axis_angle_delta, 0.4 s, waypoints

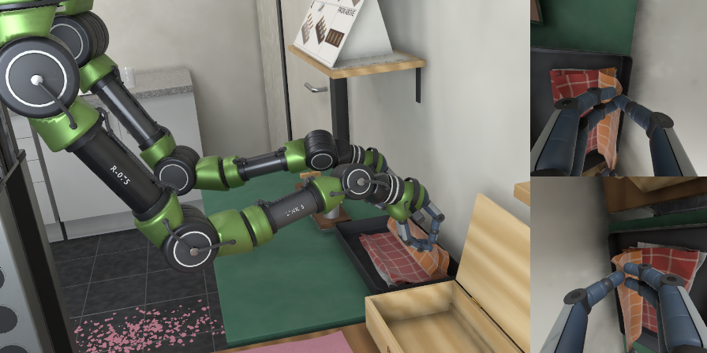R 766 -129 104, 48 -1 -88, -88 1 -48, 0, tips 0 -1 142, 12 15 145, -12 14 145. L 761 78 105, 49 -1 -87, 87 0 49, 0, tips 0 3 144, 12 -11 143, -12 -7 147. Base. Camera 281 -1095 695, 14 92 -37, 98 -19 -10

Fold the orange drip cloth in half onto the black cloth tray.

right position: -1.9 0.0 -1.3; rotation: 0.55 -0.83 0.03 0.5; thumb: 0.0 0.7 -0.4; index: 0.0 -0.6 -0.2; middle: 0.0 -0.8 -0.3
left position: -1.9 0.0 -1.2; rotation: -0.88 -0.47 0.06 0.2; thumb: 0.0 -1.1 -0.6; index: 0.0 0.2 -0.1; middle: 0.0 1.4 -0.7
base: 0.0 0.0 0.0
